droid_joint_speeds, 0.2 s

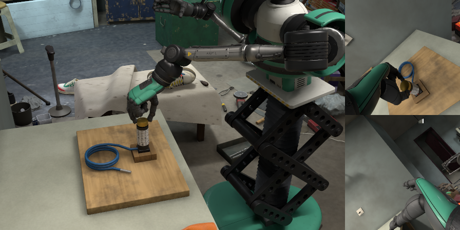R joints -25 -2 78 138 123 -56 13, 267 -433 1093, 77 63 0, 59 -72 35, 96, tips 15 -12 123, 21 106 124, 4 106 125, -13 107 122, -28 104 102. L joints 122 39 -117 101 76 -51 55, 583 100 954, -1 0 -100, -97 24 1, 16, tips 17 -26 124, 15 -67 126, 7 -45 63, -10 -41 57, -21 -40 52. Torso joints 222. Base. Camera 920 1068 1583, -35 -78 -52, -91 41 0

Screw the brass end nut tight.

[0.00, -0.03, -0.04, -0.02, -0.02, -0.02, -0.06, 0.00, 0.000, 0.000, 0.000, 0.000, 0.000, 0.000, 0.000, 0.000, 0.000, 0.000, 0.000, 0.000, 0.000, 0.000, 0.000, -0.37, 0.20, 0.31, -0.36, 1.17, 0.40, -2.61, 1.00, -0.003, 0.007, 0.003, 0.000, 0.000, 0.000, 0.000, 0.000, 0.000, 0.000, -0.005, -0.004, 0.000, 0.000, 0.000, 0.017, 0.000, 0.000, 0.00]
